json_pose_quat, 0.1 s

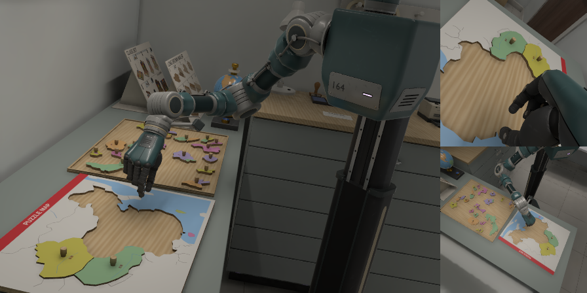R 429 -284 78, 3 2 -100, 83 56 3, 11, tips 15 29 124, 15 65 125, 6 44 74, -10 40 66, -21 39 59. Base. Camera 959 545 564, -63 -70 -33, -76 63 14
{"arm": {"position": [0.429, -0.284, 0.078], "rotation": [0.007, 0.471, 0.882, 0.013], "gripper": 0.011, "thumb": [0.015, 0.029, 0.124], "index": [0.015, 0.065, 0.125], "middle": [0.006, 0.044, 0.074], "ring": [-0.010, 0.040, 0.066], "little": [-0.021, 0.039, 0.059]}, "base": [0.000, 0.000, 0.000]}

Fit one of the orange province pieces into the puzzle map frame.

{"arm": {"position": [0.368, -0.307, 0.077], "rotation": [0.003, 0.472, 0.881, 0.005], "thumb": [0.015, 0.028, 0.124], "index": [0.015, 0.065, 0.126], "middle": [0.006, 0.044, 0.073], "ring": [-0.010, 0.041, 0.066]}}
